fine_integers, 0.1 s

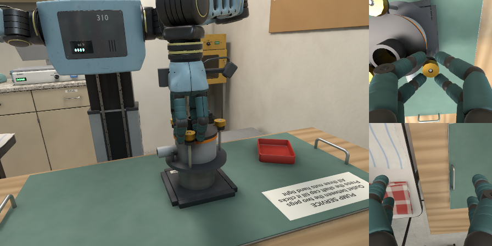R 471 -234 242, 0 0 -100, 0 100 0, 112, tips 19 -66 131, 19 66 131, -19 66 131, -19 -66 131. L 553 219 157, 0 0 -100, 100 -1 0, 11, tips 19 14 131, 19 -14 131, -19 -14 131, -19 14 131. Base. Camera 966 146 322, -93 15 -33, 17 98 -4
47066,-23407,24227,1,-31393,9,11170,1857,-6586,13115,1857,6570,13121,-1857,6570,13121,-1857,-6570,13121,55325,21935,15673,-22268,-22101,-40,1119,1898,1366,13142,1857,-1373,13090,-1857,-1381,13117,-1857,1405,13085,0,0,0

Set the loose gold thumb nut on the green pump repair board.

47052,-23368,24249,2,-31389,28,11170,1857,-6583,13116,1857,6567,13122,-1857,6567,13122,-1857,-6567,13122,55366,21965,15723,-27539,-15043,-45,1221,1899,1385,13149,1857,-1401,13101,-1857,-1450,13139,-1857,1439,13096,-24,2,3
